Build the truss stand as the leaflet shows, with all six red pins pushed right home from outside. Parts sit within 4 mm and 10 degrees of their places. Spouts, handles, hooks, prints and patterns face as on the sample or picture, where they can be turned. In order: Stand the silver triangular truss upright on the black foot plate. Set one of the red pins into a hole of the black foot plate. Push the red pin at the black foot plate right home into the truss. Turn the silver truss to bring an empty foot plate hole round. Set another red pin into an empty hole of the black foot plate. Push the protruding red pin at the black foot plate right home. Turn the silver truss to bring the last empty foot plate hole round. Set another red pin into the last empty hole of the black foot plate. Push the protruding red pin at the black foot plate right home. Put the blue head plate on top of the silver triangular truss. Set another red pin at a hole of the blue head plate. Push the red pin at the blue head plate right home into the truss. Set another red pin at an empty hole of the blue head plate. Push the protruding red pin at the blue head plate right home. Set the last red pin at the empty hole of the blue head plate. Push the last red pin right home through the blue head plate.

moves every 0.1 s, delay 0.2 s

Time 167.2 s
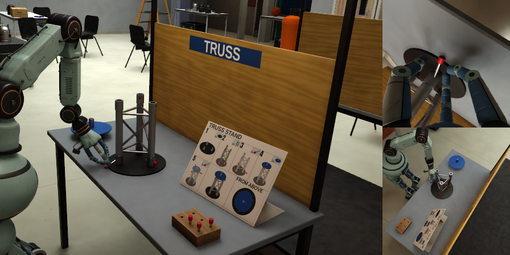C519 R417687651554584501459525587035t500444651i509505647m491505646e383547641

R499500500t500486496
R497500500t500486496
R493498499t500486495
R488495498t500486494
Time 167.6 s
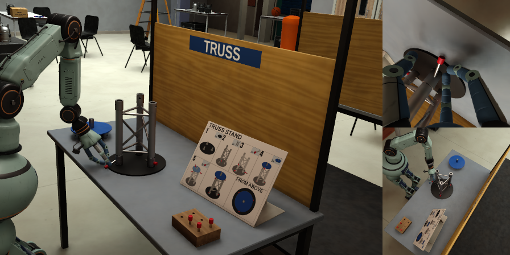C519 R416687651554584501459525587047t500426647i509505647m491505646e382547641

R482492497498498500500t500486494
R476490495496495500500t500487493
R473489495492492500500t500490494
R473489496487488500500t500492496
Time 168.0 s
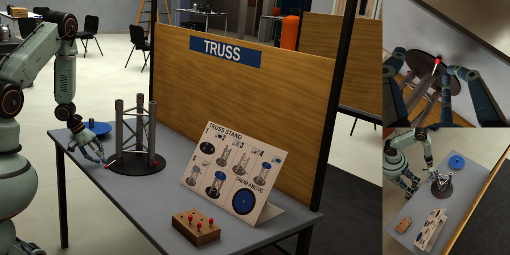C519 R409683650554584501456528585058t500409640i509505647m491505646e377544641

R477491498483483500500t500496498
R482494501479480501500t500497499
R488498503477480502500t500496498
R492500505476480503500
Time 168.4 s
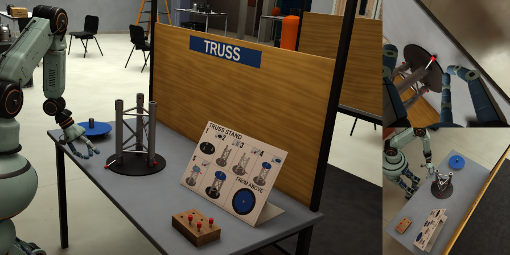C519 R399679649554584493438546563063t500401636i509505647m491505646e368540641

R496501506476481504500t500496498
R498500507476482505500t500496498
R501500507476484506500t500496497
R503500508475485507500t500495497
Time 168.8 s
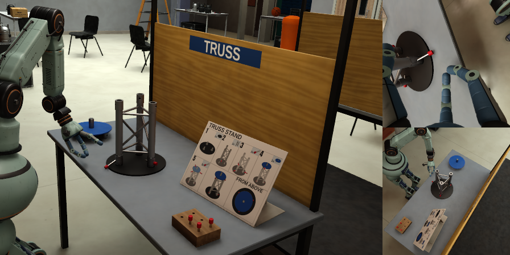C519 R396679651553582479421557525067t500396633i509505647m491505646e366543644

R505499509475486509500t500495496
R507499510475486511500t500496497
R510499510474487513500t500494494
R511498510474489515500t500496496
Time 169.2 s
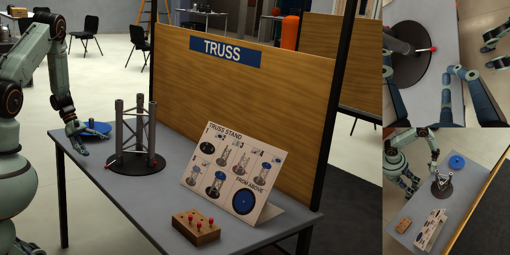C519 R398679654548578460413547487071t500390629i509505647m491505646e368549647

R513498510474490516500t500496496
R515498510473491517500
R515498509475492517500t500499499
R514498507479494515500t500499499
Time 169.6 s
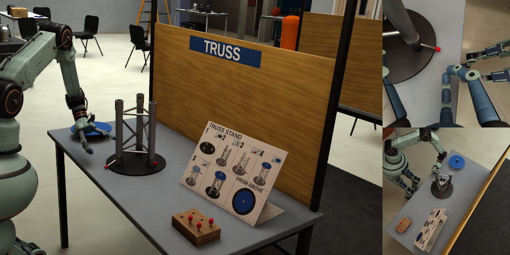C519 R404677658537568437409514461074t500385624i509505647m491505646e373560652

R511498504484496511500
R508499502489497508500
R505500501493498505500t500499499
R502500500
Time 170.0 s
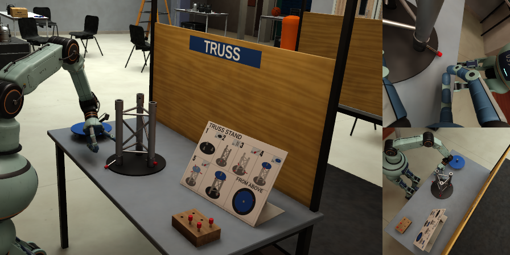C519 R408676660530558425411488455075t500384623i509505647m491505646e376570655

hold
hold
hold
hold
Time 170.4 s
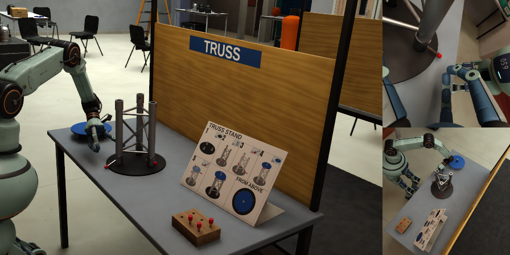C519 R409676660529556423412484455075t500383622i509505647m491505646e377573656

R499502499502498497500
R498505497504496494500
R496507495506493492500
R496509493506492490500
R497508493506493491500
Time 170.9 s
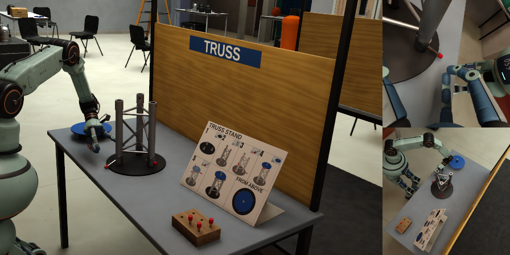C519 R409677659534557425413489452075t500383622i509505647m491505646e376572656

R499506494504495493500
R499503497502498496500
hold
hold
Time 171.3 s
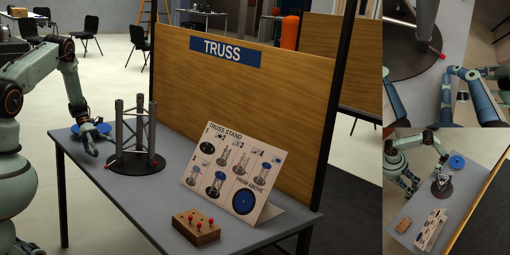C519 R408680657549557434418504443075t500383622i509505647m491505646e372569656

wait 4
R501500499
hold
hold
hold
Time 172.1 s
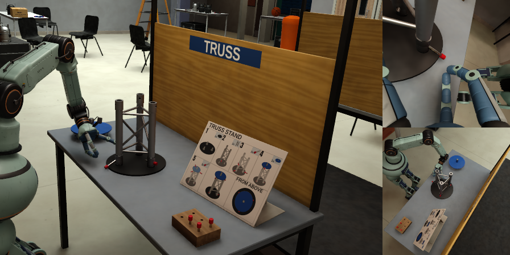C519 R408681656550557434418505443075t500383622i509505647m491505646e371569656

R501497504499501502500
R502494507497503505500
R503492509496505508500
R505490510495506509500
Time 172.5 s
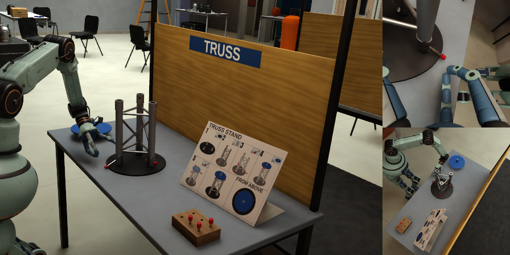C519 R408680658546557432417501444075t500383622i509505647m491505646e372569656

R506490509495505508500
R505493506496504506500
R502496503497503504500
hold
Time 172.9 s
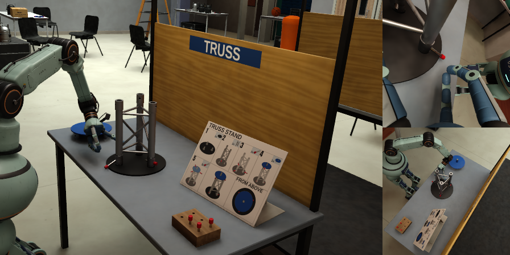C519 R410676661534557425414488451075t500383622i509505647m491505646e376572655

R500500500500500500500
hold
hold
R498503498501498498500
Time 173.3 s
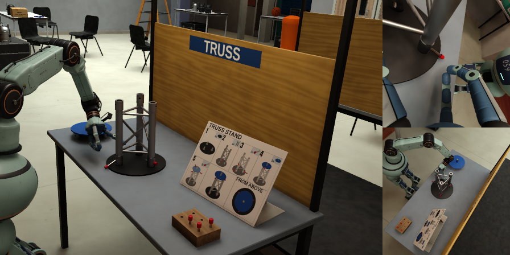C519 R410675661532557424413486452075t500383622i509505647m491505646e377572655

R496505496503496496500
R495507494504495494500
R496508493505495492500
R497507493504495493500
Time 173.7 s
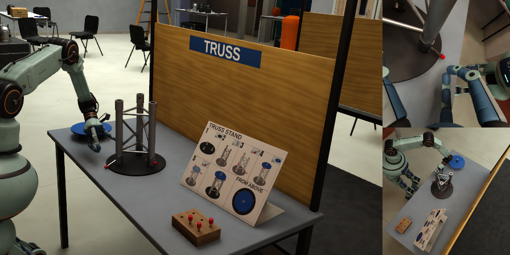C519 R409677660539557428415492448075t500383622i509505647m491505646e374571656

R497506494503496495500
R498503497502498497500
hold
hold
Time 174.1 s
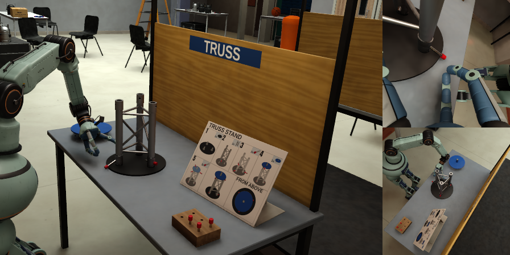C519 R408680658548557433418502443075t500383622i509505647m491505646e372569656

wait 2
R502503497t500502502
R504506493
R506509489
R507511486
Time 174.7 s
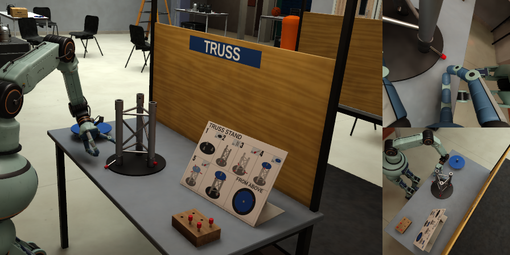C519 R409680657548557433418502443075t500383623i509505647m491505646e372569656

R508511485
R509511487
R508510489500500499500
R507509491
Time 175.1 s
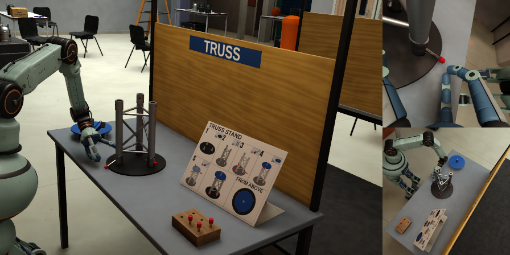C519 R412685651548557433418502443074t500385624i509505647m491505646e376571655

R507507491
R507506492
R505506494m497500502
R503505496m493500504
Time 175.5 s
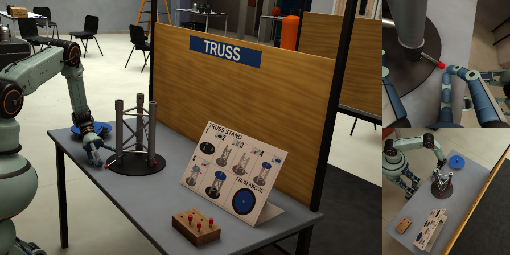C519 R415688647548557433418503443072t500385624i509505647m494505645e378573655

Rm488500506
R502503498m483501507
Rm477502507
Rm476501506
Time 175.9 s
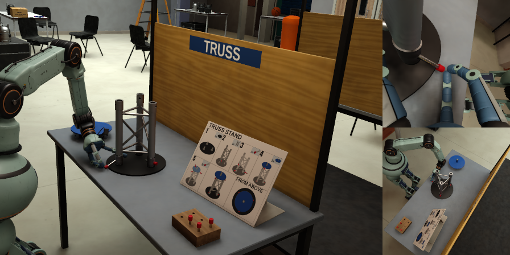C519 R416689646548557433418502443072t500385624i510505647m497504646e379573655

Rm478498504
Rm479497503
Rm480496502
hold
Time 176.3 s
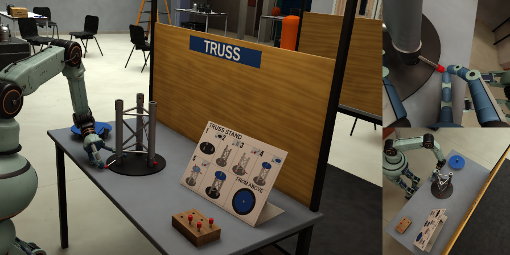C519 R416689645548557433418502443072t500385624i510505647m495503645e379573655

Rm478498504
R501503501500500499500m476500506
R500501502m473501507
R497496505m474502507
R493492510m475503507
R488486515m480506506
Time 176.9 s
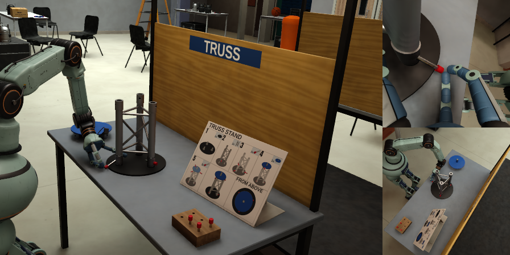C519 R416688645548557433418502443074t500385624i509505647m491502646e379572655

R484481519502500499500m492508504
R481478521506501498500m505508501
R479479519511502496500m509505499
R479483511518503494500
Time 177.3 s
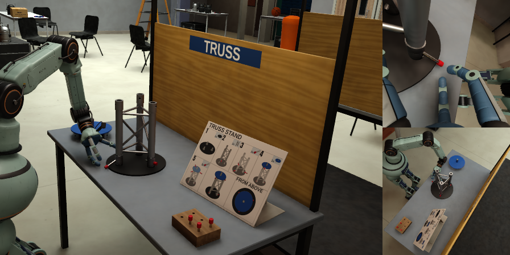C519 R410681652549558435418505443087t500385624i509505647m472509653e373566654

R481489503525504492500
R486495496529505491500
R490499490530507491500
R493501487530508492500
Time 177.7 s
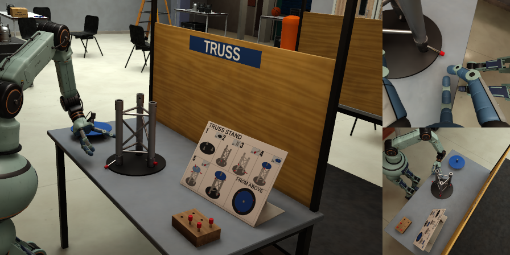C519 R402676657553570452417530452083t500385624i509505647m480512652e367551649

R496502487529509494500
R498502488527510496500
R500501488525511498500
R502501488525512500500
